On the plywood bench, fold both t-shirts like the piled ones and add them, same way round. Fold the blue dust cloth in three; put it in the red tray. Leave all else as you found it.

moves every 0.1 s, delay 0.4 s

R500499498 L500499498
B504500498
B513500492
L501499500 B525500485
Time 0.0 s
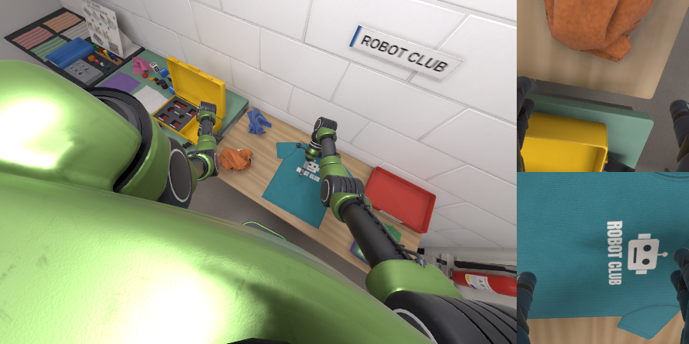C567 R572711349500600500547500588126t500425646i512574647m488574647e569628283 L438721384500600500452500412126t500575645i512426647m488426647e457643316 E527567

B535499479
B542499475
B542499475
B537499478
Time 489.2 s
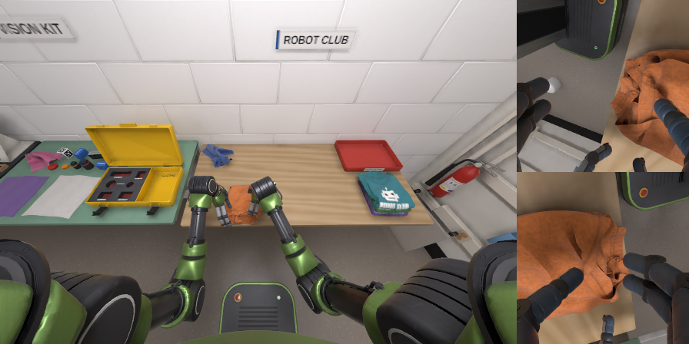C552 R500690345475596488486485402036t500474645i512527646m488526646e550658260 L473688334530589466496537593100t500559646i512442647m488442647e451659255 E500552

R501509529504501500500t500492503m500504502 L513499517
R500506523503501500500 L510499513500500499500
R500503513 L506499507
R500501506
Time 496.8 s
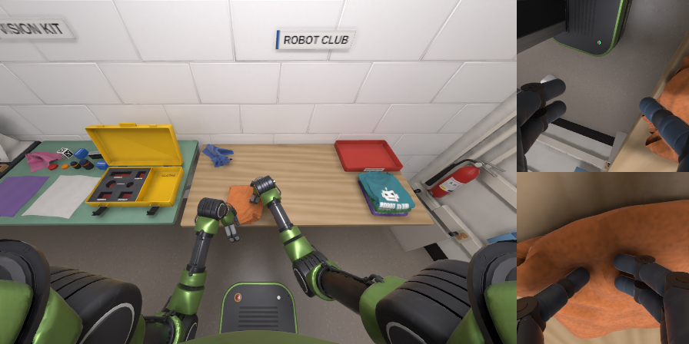C552 R501706365472596500483495402022t500479646i512518646m488518646e549655268 L482696318532590471494533594067t500543646i512459647m488459647e448660235 E500552

R501499497m500502500 L498501524505499501500t500492498i500506499m500506499
R501499497 L499501525505499501500t500499500i500502500m500502500
R501499497 L499501525505499501500t500496500i500504500m500503500
R501499497 L499501525505499501500t500490498i500508499m500508499
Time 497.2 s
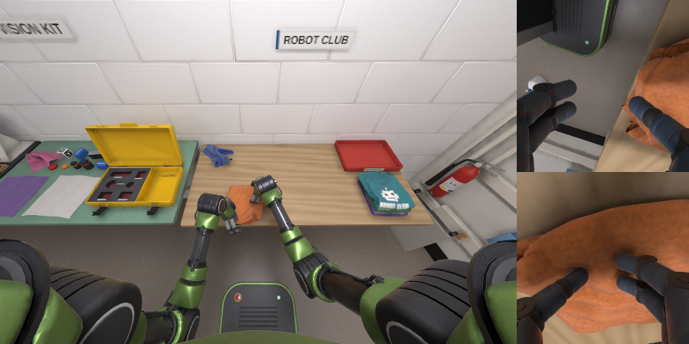C552 R501705364471596500483495402027t500477646i512521647m488521647e549656268 L481694325530593477491526596049t500533645i512467647m488467646e449660239 E500552

R501499497499500501500 L499501524504499501500t500499500i500501500m500501500
R501499497 L499502524504499501500t500504501m500499501
R501499496 L499502524505499501500
R501499496499499500500 L499503524505499501500i500498501
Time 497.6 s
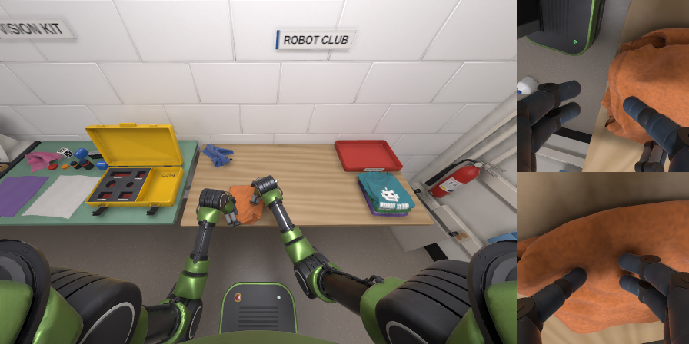C552 R502705363470595499483494402030t500476646i512523646m488523647e549656267 L480695333529594482490521597040t500528645i512471646m488471646e450660244 E500552

R502499495 L499504524506499501500m500499500
R502499494498499500500 L500507522506499501500
R502500494498500500500 L500511519506499500500
R502500494498500500500 L501517515506499500500
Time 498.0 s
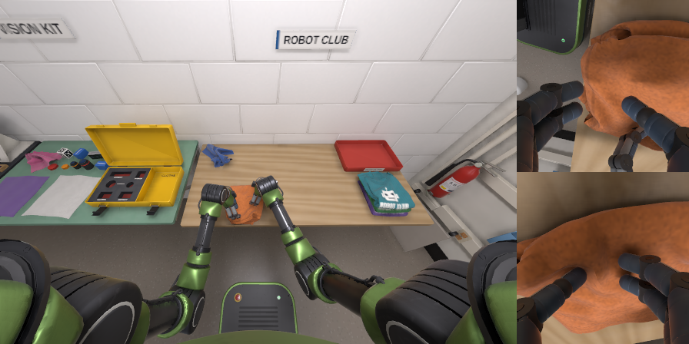C552 R502705363469595499483493402030t500476646i512523646m488523647e550656267 L480695342528595487489517598038t500528645i512473646m488473647e451660249 E500552

R501501494498500500500 L501521511506499500500
R501500494498500500500 L501522508505499500500
R501500495498500500500 L501519505
R501500496 L501515503503500500500
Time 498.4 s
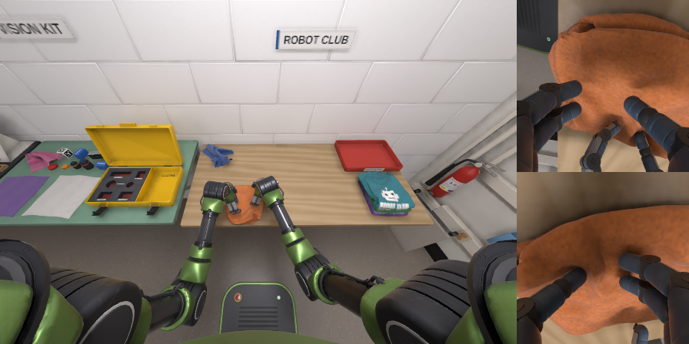C552 R502705361469595497484491402030t500476646i512523646m488523647e550656266 L480698350528596493488511599040t500529645i512472647m488472647e452660253 E500552

L501509502
hold
hold
hold
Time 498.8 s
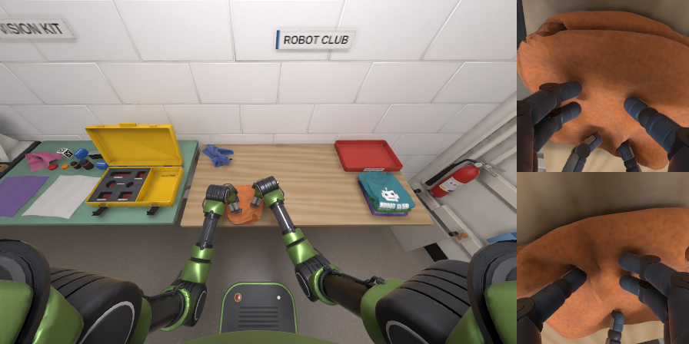C552 R502705359469595494484489402030t500476646i512523646m488523647e550656266 L480705353528596498487506599040t500529645i512472647m488472647e452660252 E500552

hold
L500501499
L500502499
L500504499
L500505499
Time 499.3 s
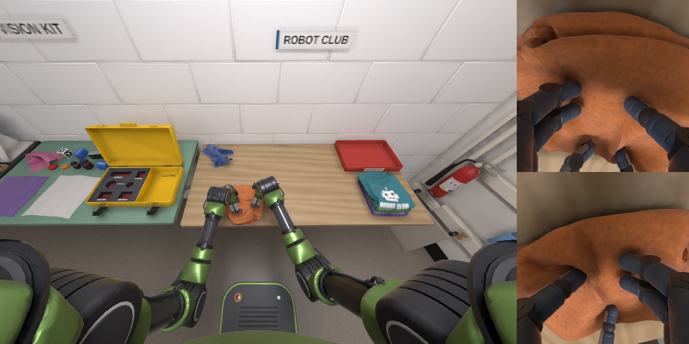C552 R503705359469595494484489402030t500476646i512523646m488523647e550656266 L481707354528596500487504599040t500529645i512472647m488472647e452660252 E500552

L500506499
L500506499
L500505499
L500499499t500501501
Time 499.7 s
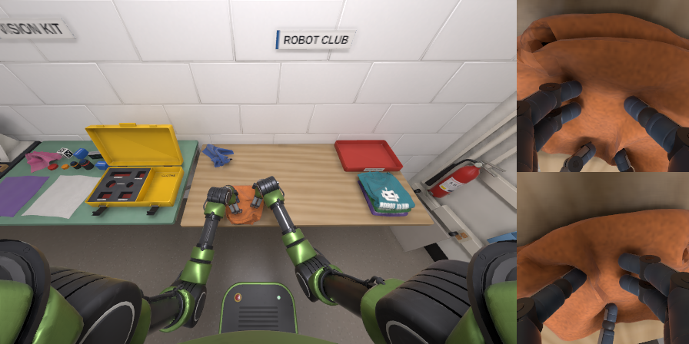C552 R503705359469595494484489402030t500476646i512523646m488523647e550656266 L481708354528596500487504599040t500529645i512472647m488472647e452660252 E500552

hold
hold
hold
hold
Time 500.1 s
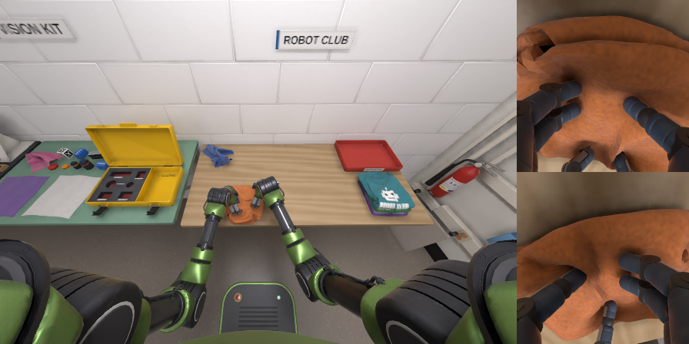C552 R503705359469595494484489402030t500476646i512523646m488523647e550656266 L480709354528596500487503599039t500528645i512472647m488472647e452660252 E500552

Lt500502500i500500499
R500499498
R500500495
R500501490499500500500
R500501484498499500500 L501500499i500500501
R500501479
R501501477498499501500
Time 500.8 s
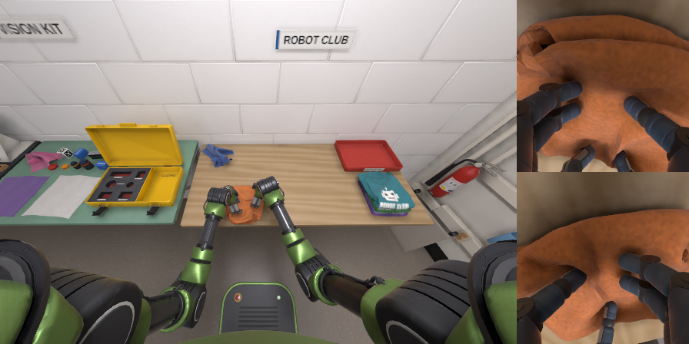C552 R503705359469595494484489402030t500476646i512523646m488523647e550656266 L480708354528596500487504599040t500529645i512472646m488472647e452660252 E500552

R501502475498499501500
R501502475497500500500
R500502475497500500500t500501500
R500501476 Li500499500
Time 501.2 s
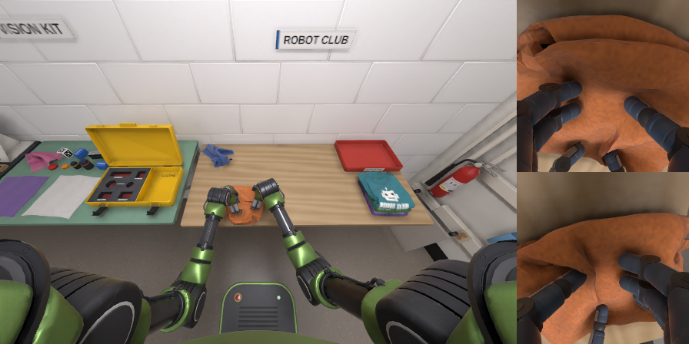C552 R502706355470595492484487402030t500476646i512523646m488523647e551657263 L481708354528596500487504599040t500529645i512472647m488472647e452660252 E500552

R501501475498499500500
R501501475498499500500 Lt500502501
R501501475t500502499
R500501475498500500500
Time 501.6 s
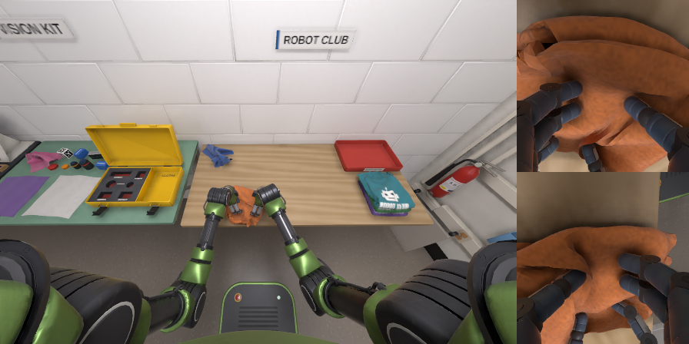C552 R502706346469595490485484402031t500475646i512523646m488523647e553659256 L481708354528596500487504599040t500529645i512473647m488472647e452660252 E500552

R501501475
R501501475
R501500475t500503500
R500500475 Lt500503500
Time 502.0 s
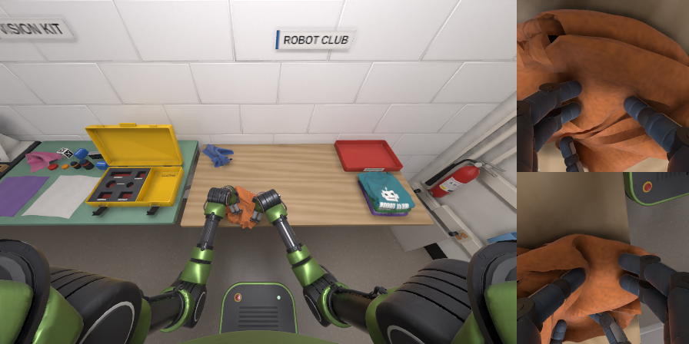C552 R502707339469594488485483403031t500475646i512523646m488523647e556659250 L481708354528596500487504599040t500529646i512472647m488472647e452660252 E500552

R501500474
R501500474
R501499475t500504499
R501498475t500505499 Lt500504501
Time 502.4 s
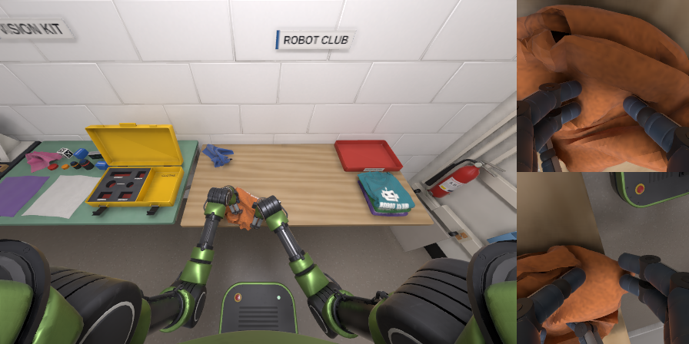C552 R502707331469594487485482403032t500474646i512523646m488523647e559660245 L481708354528596500487504599039t500528646i512472647m488472647e452660252 E500552

R501497475500500500500 Lm500501500
R503494475502500499500t500505498 Lm500502500
R504491476505501499500t500505498
R504487478507501498500 Lt500503500m500503499
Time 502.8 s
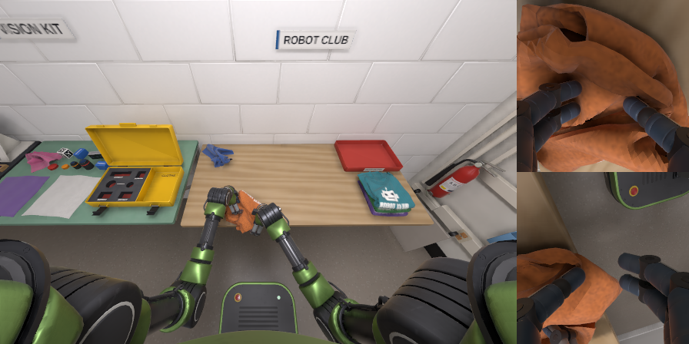C552 R502707324469594487485482403031t500474646i512523646m488523647e561660240 L481708354528596500487504599040t500529645i512472647m488471647e452660252 E500552

R504485481509501498500 Li500501500
R504486485508501498500
R503489489507501498500t500503500 Lm500504500
R501493493504501499500t500500501 Lt500496499i500503499m500503499
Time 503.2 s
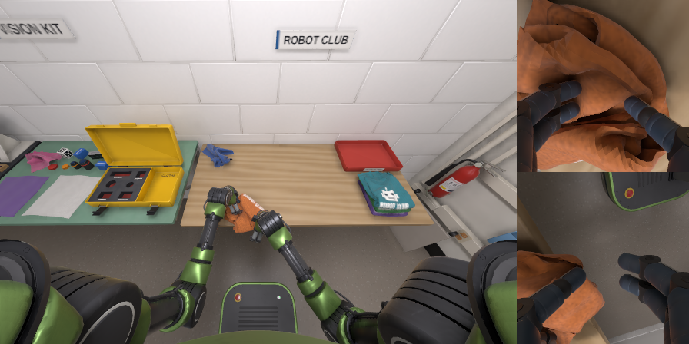C552 R503705316470595489485484402030t500476645i512523646m488523647e565660234 L481709354528596500487504599042t500530646i512472647m488470647e452660252 E500552

R500496497t500497501 Lt500491498i500506499m500504499
Lt500488497i500508498m500506498
Lt500492498i500506499m500505499
Lt500497500m500503500
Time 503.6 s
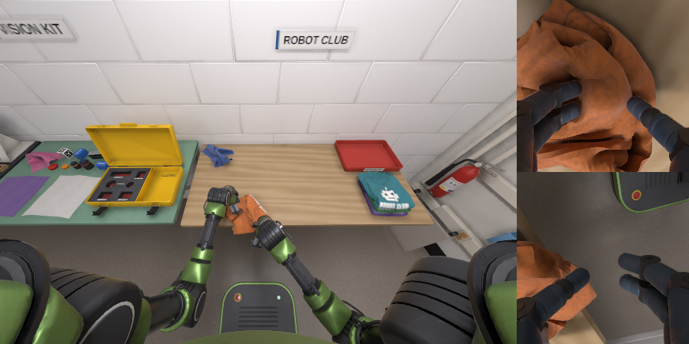C552 R504701311472596499483495402026t500479644i512523646m488523647e572658228 L481709354528596500487504599042t500532646i512472647m488473646e452660252 E500552

Lt500501501i500501501m500501501
Li500500501
Lt500501501
hold
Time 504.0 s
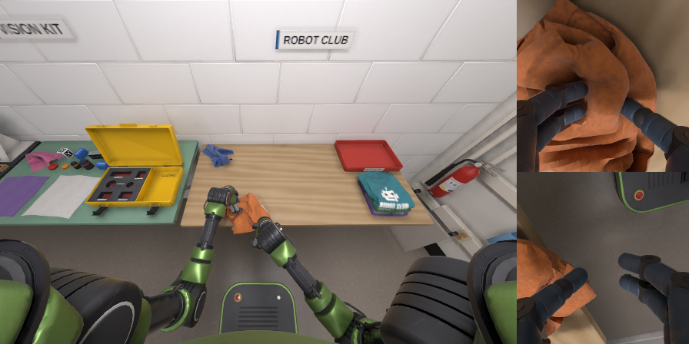C552 R504700310472596500483495402029t500476645i512523646m488523647e572658228 L481709354528596500487504599026t500521643i512479645m488478645e452660252 E500552

Lt500501501
R501495501499502500500
R503489503499504499500
R505480507498509498500
R506475512497512497500
R507478518496516497500
R507486524495518496500
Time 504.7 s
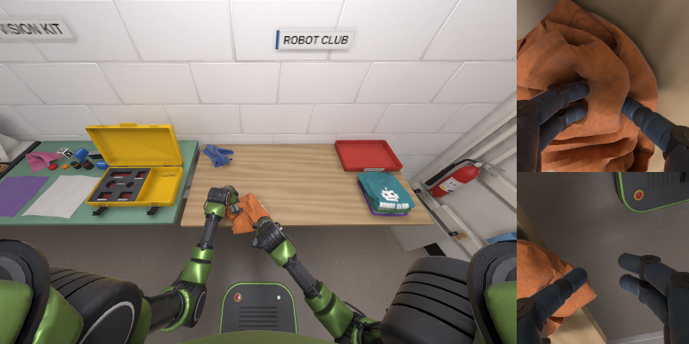C552 R504699311472596500482495402030t500476645i512523646m488523647e572658228 L481709354528596500487504599028t500523645i512479646m488477646e452660252 E500552

R507494529495519496500
R506498533496519497500
R506500535496518497500
R505501535496518497500
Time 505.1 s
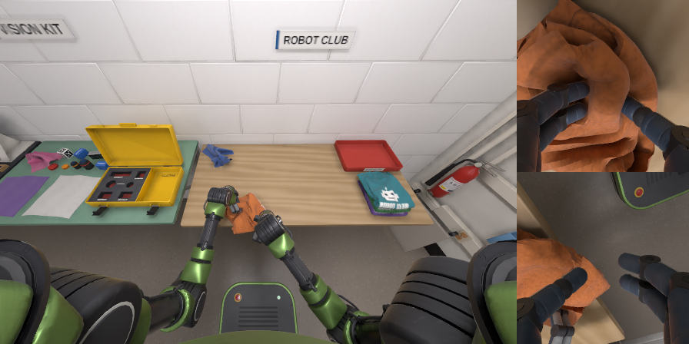C552 R507692316476597500466492406030t500476645i512523646m488523647e566660235 L481709354528596500487504599028t500524645i512479646m488477646e452660252 E500552

R505503535497518497500
R504504534497518497500
R503511528497517496500
R502518519497516496500
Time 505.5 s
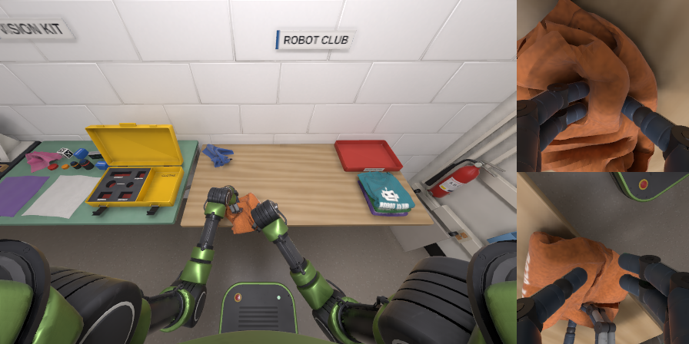C552 R509692326478598500449489415030t500476645i512523646m488523647e560660242 L481709354528596500487504599028t500524645i512479646m488477646e452660252 E500552

R501527510498513496500
R501532504499509497500
R500530501500505497500
R500524500500503498500
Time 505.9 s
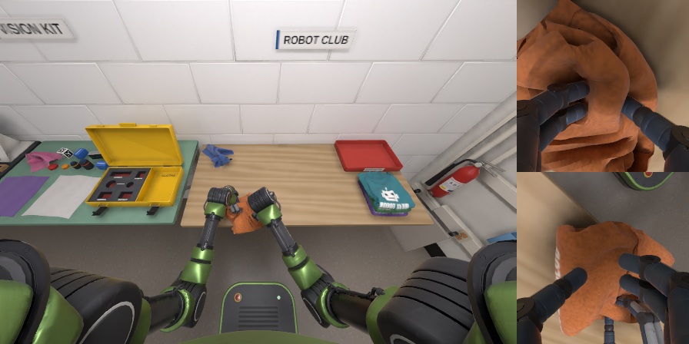C552 R510695337482598500431487429030t500476645i512523646m488523647e552659254 L481709354528596500487504599028t500524645i512479646m488477646e452660252 E500552

R500515499
hold
hold
hold
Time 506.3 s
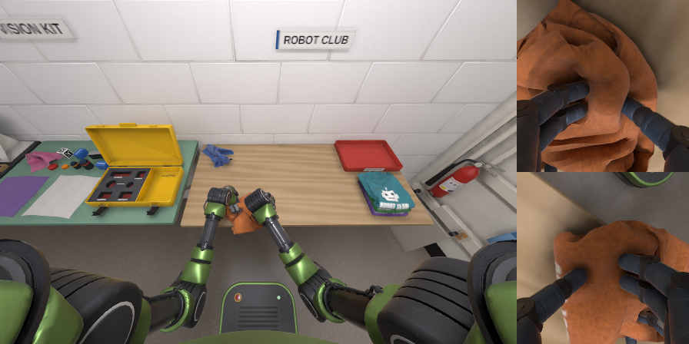C552 R510704339486599500425489435030t500476645i512523646m488523647e552659255 L481709354528596500487504599028t500524645i512479646m488477646e452660252 E500552

R500500499
Rt500499500
hold
hold
R500500500
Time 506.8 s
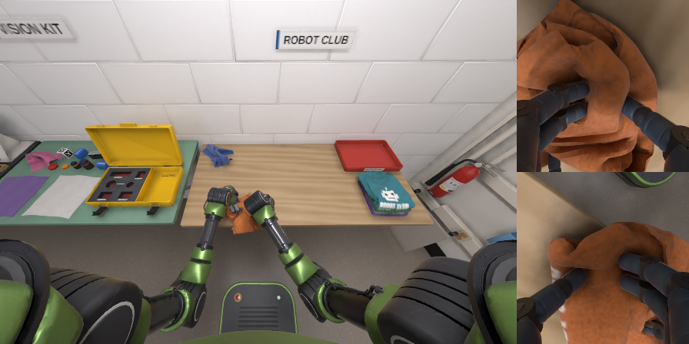C552 R510707339486599500424489436030t500476645i512523646m488523647e551659255 L481709354528596500487504599028t500524645i512479646m488477646e452660252 E500552

R499500500
hold
Rt500500501
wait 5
R501502499t500500499
R501504499
R501506499
R500506499
R500506499
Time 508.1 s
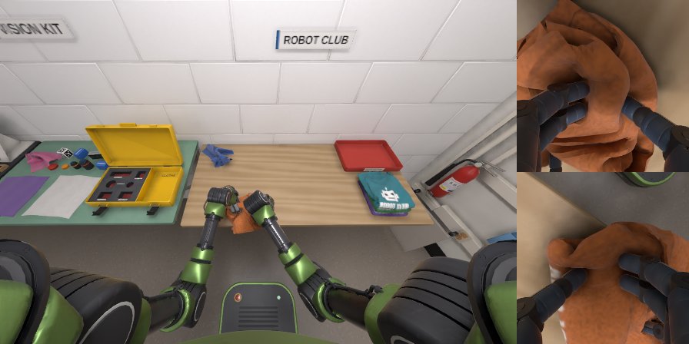C552 R510707339486599500424489436030t500476646i512523646m488523647e551658255 L481709354528596500487504599028t500524645i512479646m488477646e452660252 E500552

R500507499
R500499499t500499501
hold
hold
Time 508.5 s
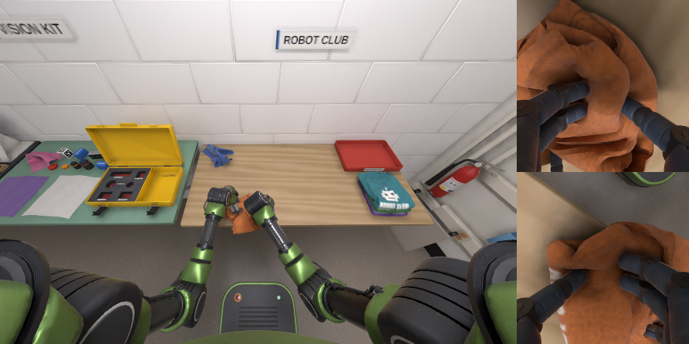C552 R510709339486599500424489436029t500476645i512523646m488523647e551659255 L481709354528596500487504599028t500524645i512479646m488477646e452660252 E500552

hold
hold
Rt500498501
R501501499
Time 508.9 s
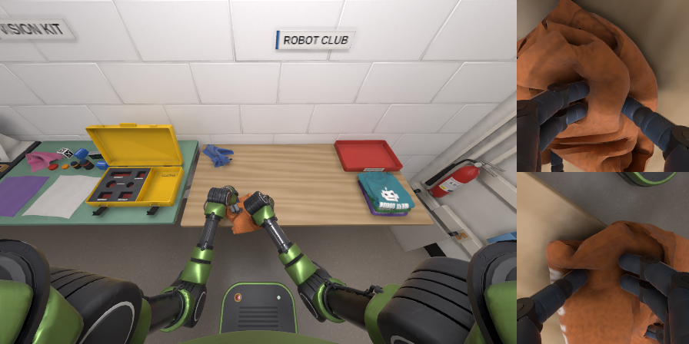C552 R510708339486599500424490436029t500477645i512523646m488523647e551659255 L481709354528596500487504599028t500524645i512479646m488477646e452660252 E500552

R502500502500498500500i500500501
R504501506501495500500
R507501510501491500500
R508501514502489500500
R509501516502487501500
R508501517502486501500i500499499
